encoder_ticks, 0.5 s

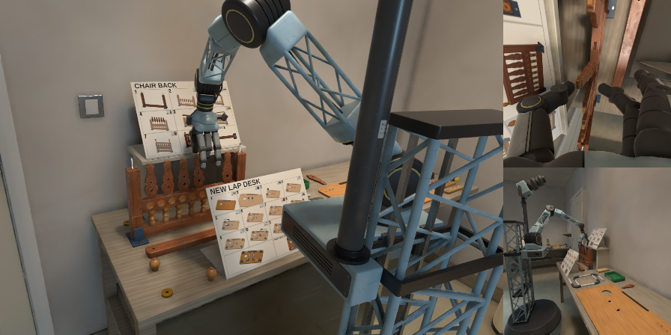R joints -70 43 -60 102 48 51 160, 682 323 1053, 17 5 -98, -96 -19 -18, 42, tips 0 -35 176, 30 91 178, 0 31 178, -30 91 178. Torso joints 535. Base. Camera -518 640 1469, 85 -38 -35, -39 -92 6
1252,2537,1368,3214,2589,2629,3867,42,0,-35,176,30,91,178,0,31,178,-30,91,178,535,0,0,2048

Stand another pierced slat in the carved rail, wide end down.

1256,2543,1372,3211,2593,2628,3872,42,0,-34,176,30,91,178,0,30,178,-30,91,178,535,0,0,2048
